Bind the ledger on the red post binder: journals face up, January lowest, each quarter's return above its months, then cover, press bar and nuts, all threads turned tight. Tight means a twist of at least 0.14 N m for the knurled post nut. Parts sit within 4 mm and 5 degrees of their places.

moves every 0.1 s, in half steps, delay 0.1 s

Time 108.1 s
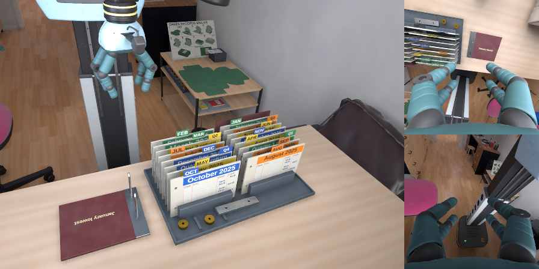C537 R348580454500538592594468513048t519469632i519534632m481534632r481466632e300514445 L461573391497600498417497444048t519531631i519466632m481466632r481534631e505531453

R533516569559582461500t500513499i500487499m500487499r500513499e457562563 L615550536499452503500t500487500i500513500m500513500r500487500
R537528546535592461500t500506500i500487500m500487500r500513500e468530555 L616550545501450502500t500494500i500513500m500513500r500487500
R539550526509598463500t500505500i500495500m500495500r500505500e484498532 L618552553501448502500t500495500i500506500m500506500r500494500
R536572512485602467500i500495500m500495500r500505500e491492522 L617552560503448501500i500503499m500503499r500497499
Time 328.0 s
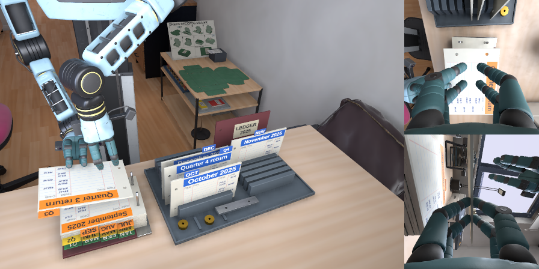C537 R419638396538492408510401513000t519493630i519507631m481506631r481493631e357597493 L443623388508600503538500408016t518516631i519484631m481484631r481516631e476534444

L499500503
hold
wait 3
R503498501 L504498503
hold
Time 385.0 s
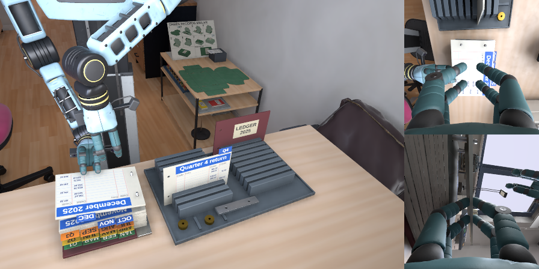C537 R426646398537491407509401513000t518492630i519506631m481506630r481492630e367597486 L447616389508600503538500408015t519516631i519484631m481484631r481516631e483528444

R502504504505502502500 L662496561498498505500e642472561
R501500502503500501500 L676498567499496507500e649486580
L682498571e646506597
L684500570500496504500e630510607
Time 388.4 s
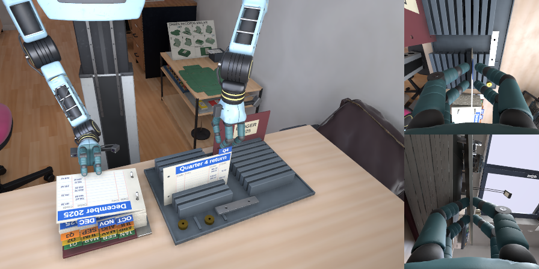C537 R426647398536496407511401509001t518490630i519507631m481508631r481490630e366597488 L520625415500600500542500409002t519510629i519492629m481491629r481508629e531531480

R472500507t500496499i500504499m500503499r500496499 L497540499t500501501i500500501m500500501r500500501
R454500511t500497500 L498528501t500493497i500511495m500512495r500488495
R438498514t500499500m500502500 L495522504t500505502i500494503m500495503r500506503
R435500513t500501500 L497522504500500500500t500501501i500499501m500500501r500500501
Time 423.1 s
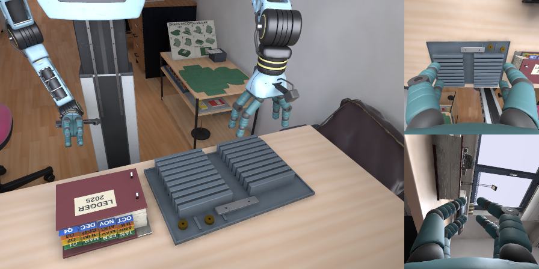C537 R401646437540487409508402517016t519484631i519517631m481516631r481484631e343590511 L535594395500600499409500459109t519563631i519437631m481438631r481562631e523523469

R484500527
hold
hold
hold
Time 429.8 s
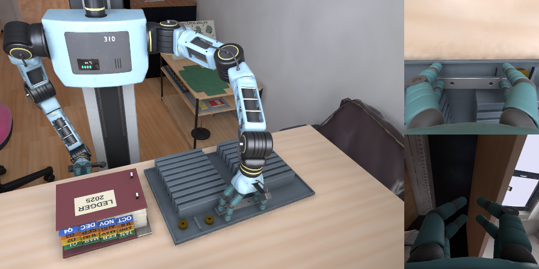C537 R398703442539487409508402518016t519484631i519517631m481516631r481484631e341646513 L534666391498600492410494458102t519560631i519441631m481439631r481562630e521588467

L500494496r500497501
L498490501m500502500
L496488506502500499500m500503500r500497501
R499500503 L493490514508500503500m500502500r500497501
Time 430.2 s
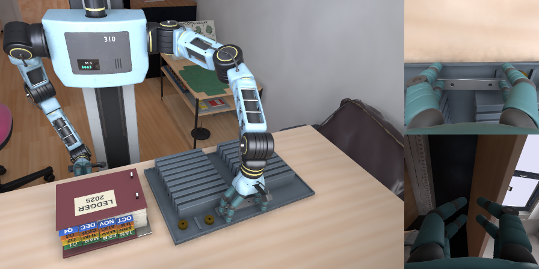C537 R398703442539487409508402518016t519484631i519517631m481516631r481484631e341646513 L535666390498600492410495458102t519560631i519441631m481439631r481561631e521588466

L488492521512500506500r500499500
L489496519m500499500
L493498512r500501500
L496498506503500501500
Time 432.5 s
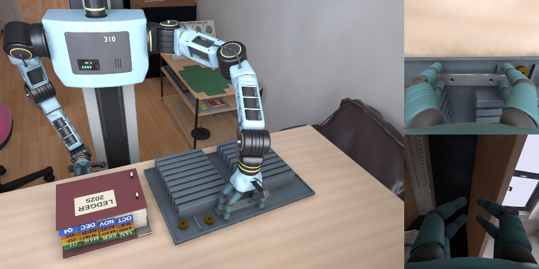C537 R398703442539487409508402518016t519484631i519517631m481516631r481484631e341646513 L534666393498600492410495458102t519560631i519441631m481440631r481560631e523587469

Lr500500499
hold
hold
L498500501
L498502501
L498504501r500499501
L498504501
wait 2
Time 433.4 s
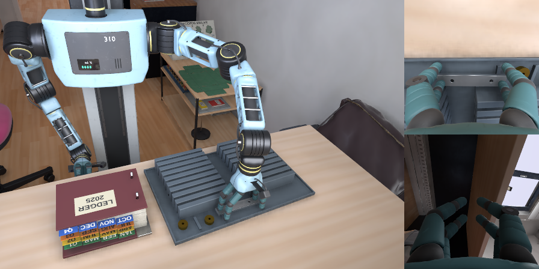C537 R398703442539487409508402518016t519484631i519517631m481516631r481484631e341646513 L534666392498600492410495458102t519560631i519441631m481440631r481560631e523587469

L498506501
L498506501500500500500
L499506498
L502506495m500501501r500498501
L505506491
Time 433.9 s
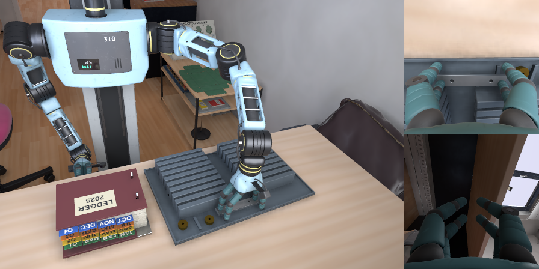C537 R398703442539486409508402518016t519484631i519517631m481516631r481484631e341646512 L534666392497600492410494458102t519560631i519441631m481440631r481560631e523587468

L506506488
L506506488
L504506489m500503501
L503506492
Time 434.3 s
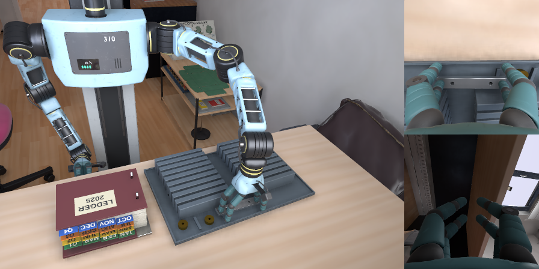C537 R398703442539486409508402518016t519484631i519517631m481516631r481484631e341646513 L535666391497600492410494458102t519560631i519441631m481439631r481561631e521588467

L504506494m500504501
Lr500496501
L501506497m500504501r500496502
Lm500504501
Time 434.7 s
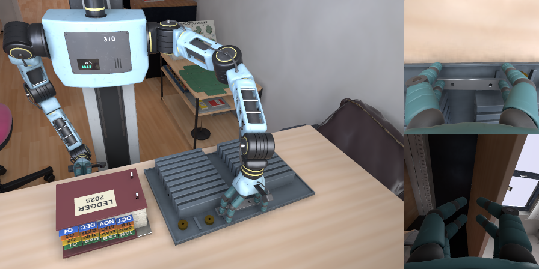C537 R398703442539486409508402518016t519484631i519517631m481516631r481484631e341646513 L535666390497600492410494458102t519560631i519441631m481439631r481561631e520589465

hold
Lm500504501r500495501
L499506498r500495501
L499504498
L500500500m500505501r500495501
L500494500
L499492503503500501500r500495501
L495494509508500503500m500503501
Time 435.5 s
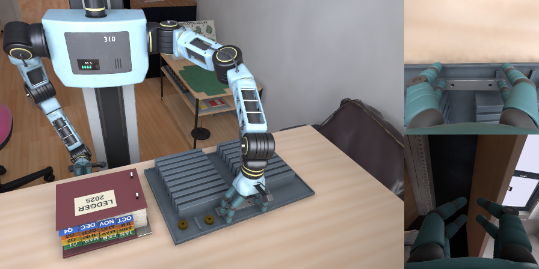C537 R398703442539487409508402518016t519484631i519517631m481516631r481484631e341646513 L535666390497600492410494458102t519560631i519441631m481442631r481558631e520589465

L492496515516502506500m500500501r500498501
L489500523524502509500m500497500r500502500
L489502523525502510500m500497499r500504499
L488502521522500509500
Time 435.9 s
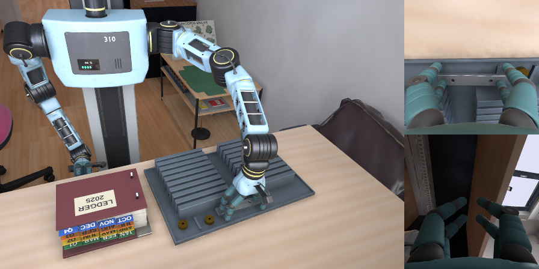C537 R398703442539487409508402518016t519484631i519517631m481516631r481484631e341646513 L534666392494600501409495458102t519560631i519441631m481442632r481557632e518590463

L492502515516500506500
hold
L495498504
hold
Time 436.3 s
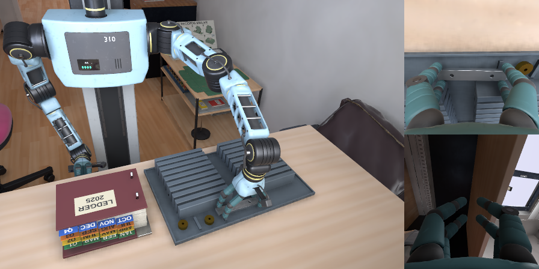C537 R398703442539487409508402518016t519484631i519517631m481516631r481484631e341646513 L533666394490599510409495458102t519560631i519441631m481441631r481560631e513593459

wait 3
L499500503
L499504503
L498510505
L497512504
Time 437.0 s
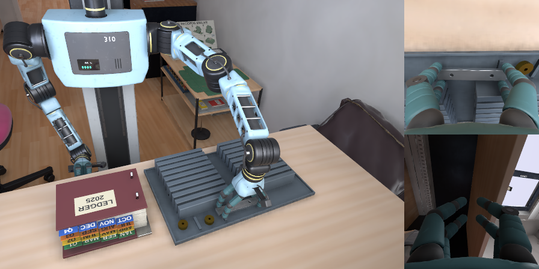C537 R398703442539487409508402518016t519484631i519517631m481516631r481484631e341646513 L533666394490599510410496458102t519560631i519441631m481441631r481560631e513593459

L497512504
hold
L498506501r500498501
hold
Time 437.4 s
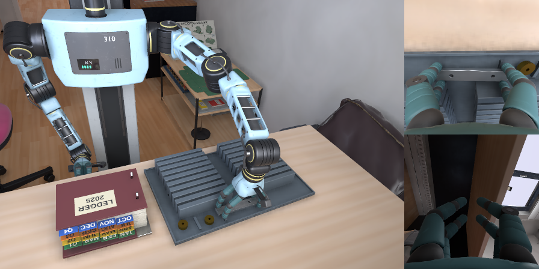C537 R398703442539486409508402518016t519484631i519517631m481516631r481484631e341646512 L533667395490599510410495458102t519560631i519441631m481440631r481561630e512594459

L499506498r500497501
L501504497496500497500
L502504495493500494500m500500501r500496501
L503504492490500494500
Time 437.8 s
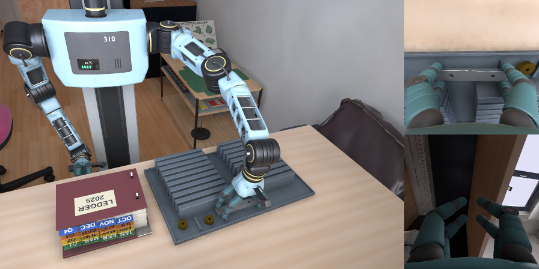C537 R398703442539486409508402518016t519484631i519517631m481516631r481484631e341646512 L533667395490599509410495458102t519560631i519441631m481440631r481561630e512594458

L505504491488498493500m500501501r500496502
L503504492488498493500
L504506494490498494500r500495502
L502506495493500494500m500502501
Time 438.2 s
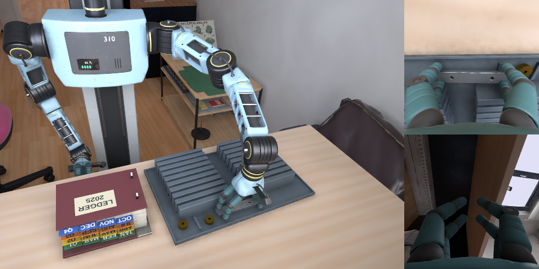C537 R398703442539486409508402518016t519484631i519517631m481516631r481484631e341646512 L533667393493600503410495458102t519560631i519441631m481439631r481562631e516592462

Lm500503501r500494502
hold
Lr500493502
hold
Lm500504500
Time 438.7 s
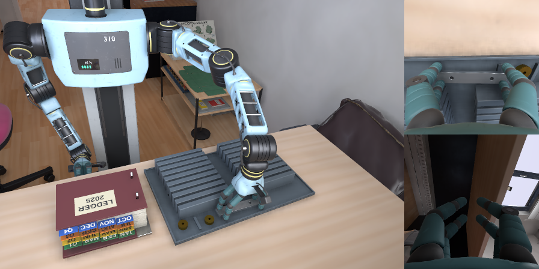C537 R398703442539486409508402518016t519484631i519517631m481516631r481484631e341646512 L534667393494600501409495458102t519560631i519441631m481439631r481561631e518591463

L500504500r500492502
L500498500
L500496500502498499500
L500496504505498502500r500492502
L497498508511498504500m500501500
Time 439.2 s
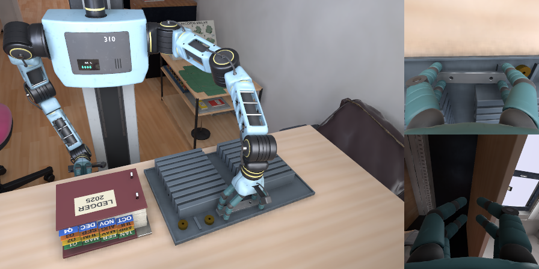C537 R398703442539487409508402518016t519484631i519517631m481516631r481484631e341646513 L534666393493600501409495458102t519560631i519441631m481442631r481558632e518590463

L494500512517500508500m500499500r500496501
L493502512517500508500m500498500
Lr500499500
Lr500501499
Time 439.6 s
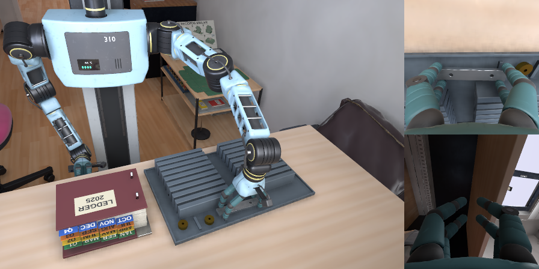C537 R398703442539487409508402518016t519484631i519517631m481516631r481484631e341646513 L533666394489599509410494457102t519560631i519441631m481441631r481554633e513593459

L497500504503500501500r500502499
Lr500503499
Lr500503499
Lr500503499
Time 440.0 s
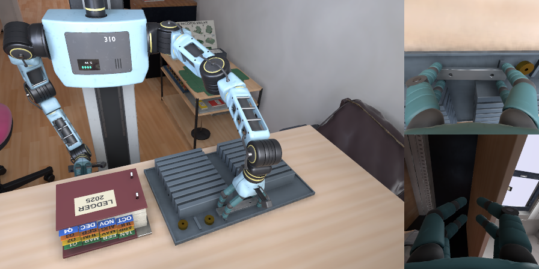C537 R398703442539487409508402518016t519484631i519517631m481516631r481484631e341646513 L533667395488599511410494457102t519560631i519441631m481441631r481556632e511594458

Lr500503500
Lr500502500
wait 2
L497500504
L497502504
L497506504
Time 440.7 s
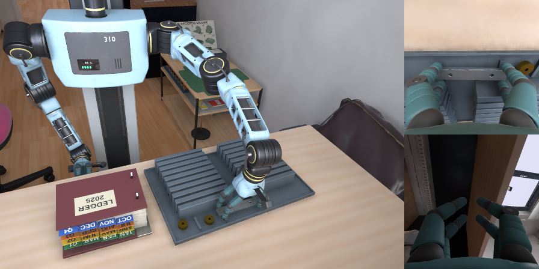C537 R398703442539487409508402518016t519484631i519517631m481516631r481484631e341646513 L533667395488599511410494457102t519560631i519441631m481440631r481559631e511594457

L499506503
L499508503
R500500500 L500508500
L501510497
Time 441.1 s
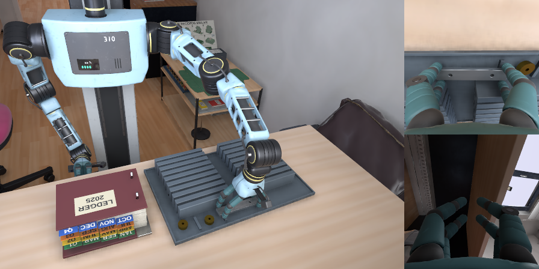C537 R398703442539486409508402518016t519484631i519517631m481516631r481484631e341646513 L533667395488599511410494457103t519560631i519441631m481440631r481560631e511595457

L501510497499500498500
L502508495496500497500
L505508491491500495500
L505506491488500494500
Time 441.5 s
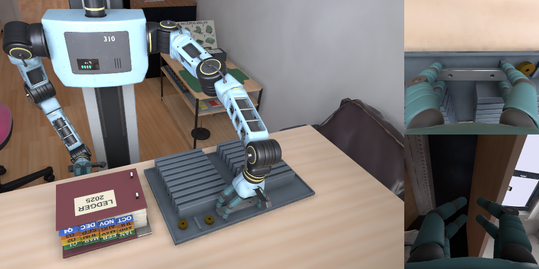C537 R398703442539486409508402518016t519484631i519517631m481516631r481484631e341646512 L533667395489599511410494457103t519560631i519441631m481440631r481561631e509596456

L505506491488500494500m500501501r500498501
L504506494489500496500m500502501r500497501
L502506495491498495500r500496501
Lm500503501
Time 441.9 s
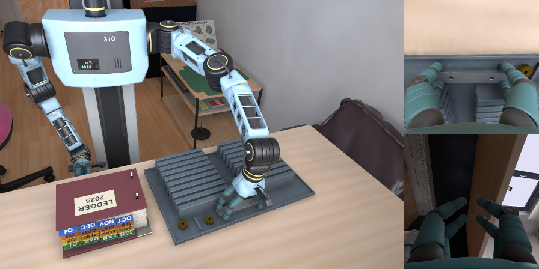C537 R398703442539486409508402518016t519484631i519517631m481516631r481484631e341646512 L534667393491599505410494457103t519560631i519441631m481438630r481562630e514593460

Lm500504502r500495502
Lr500494502
Lm500505502
Lm500506501r500494502
L502506499t500494500i500506500m500508501r500490501
L502498499t500488500i500512500m500513500r500486501
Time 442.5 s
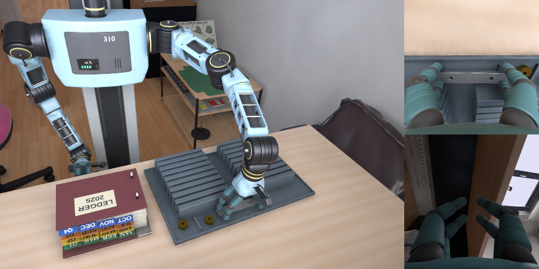C537 R398703442539486409508402518016t519484631i519517631m481516631r481484631e341646512 L534667393492600503410494457103t519560631i519441631m481438631r481562630e516592461

L500488500t500488500i500512500m500514501
L500470500t500488500i500511500m500513501r500486501
L500450500500502500500t500488500i500512500m500513500r500487500
L499434503500504500500t500488500i500512500m500511500r500489500
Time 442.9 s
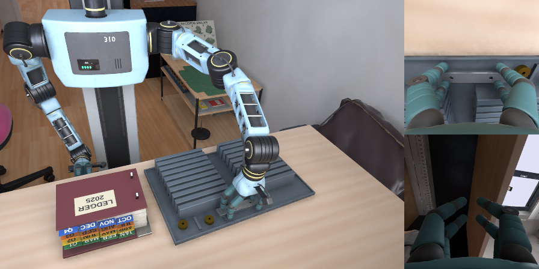C537 R398703442539487409508402518016t519484631i519517631m481516631r481484631e341646513 L534666393492600503410494457078t519547631i519452631m481450631r481550631e516591462

L497432504500510500500t500488500i500512500m500511500r500489500
L500450504497524499500t500488500i500512500m500512500r500488500
L501472506497542499500t500495500i500510500m500512500r500488500
L503488507496562497500t500495500i500505500m500510500r500494500
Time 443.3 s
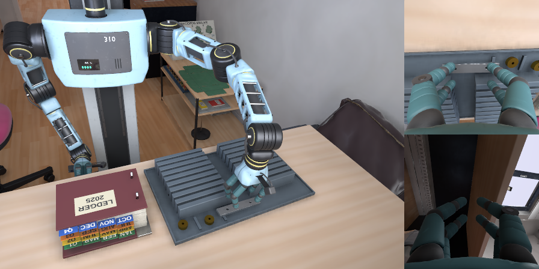C537 R398703442539487409508402518016t519484631i519517631m481516631r481484631e341646513 L534656393493600503408494462050t519532631i519466631m481463631r481537631e519586464

L505496511495576498500i500504500m500505500r500495500
L505498511495586498500i500504499m500503499r500497499
L505498511495590498500t500492498i500512497m500510497r500488497
L506498513495592498500t500499500i500501500m500502500r500498500
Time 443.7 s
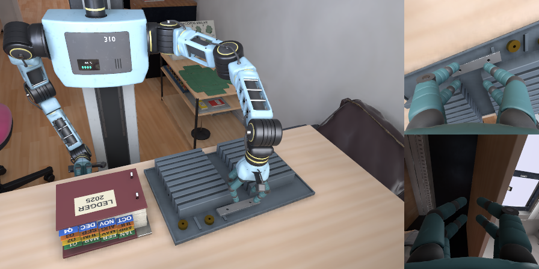C537 R398703442539487409508402518016t519484631i519517631m481516631r481484631e341646513 L535654394495600503400495500039t519528631i519472631m481471631r481529631e520585466

L506498513495592498500t500501500
L504498514495592498500
L504498514495590498500e513490518
L503498512495588498500
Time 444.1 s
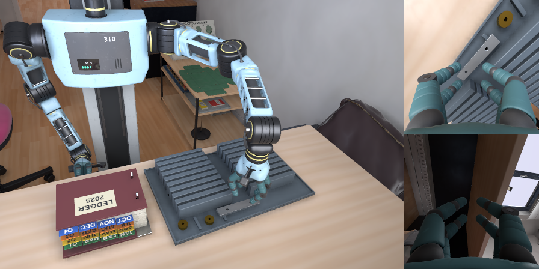C537 R398703442539487409508402518016t519484631i519517631m481516631r481484631e341646513 L536654396498600502414497550036t519527631i519474631m481474631r481526631e523585469

L505498511495582498500
L504498509496568497500
L503498507497550499500
L500498504497530499500
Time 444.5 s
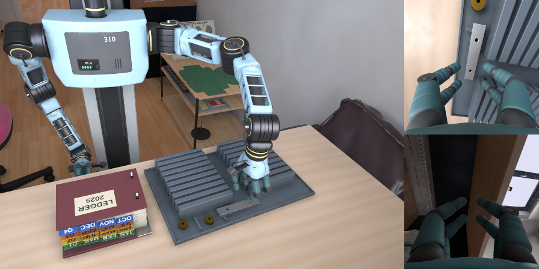C537 R398703442539487409508402518016t519484631i519517631m481516631r481484631e341646513 L537654397499600500446500584037t519527631i519473631m481474631r481527631e525583471

hold
hold
hold
hold
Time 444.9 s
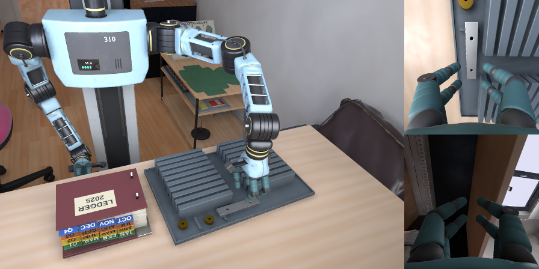C537 R398703442539487409508402518016t519484631i519517631m481516631r481484631e341646513 L538654398499600499457501590037t519527631i519473631m481474631r481527631e526583472

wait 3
L498504501502500499500
L498512501
L498528501
L497540499502498499500
L497546499
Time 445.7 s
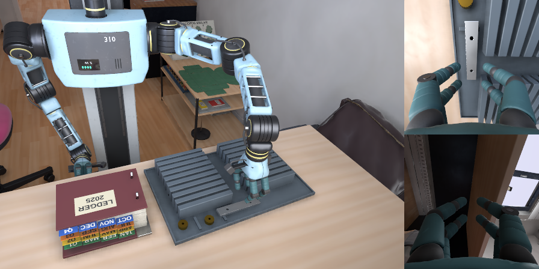C537 R398703442539487409508402518016t519484631i519517631m481516631r481484631e341646513 L538656398500600500457500590037t519527631i519473631m481474631r481527631e525584472

L498546501
L498538501
L499532503
L498526501
